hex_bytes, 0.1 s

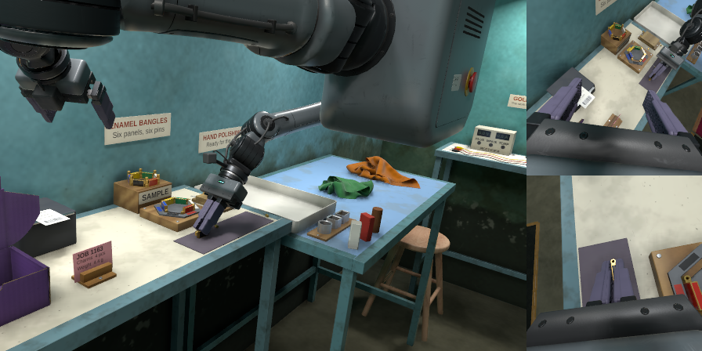R -99 409 951, -40 73 -55, -81 0 59, 7. L -303 147 772, 5 68 73, 100 0 -7, 94. Base. Camera 436, 3 28 96, 100 -9 0

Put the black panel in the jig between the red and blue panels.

80D8007F1800800800FFF800800800800800800000800800800
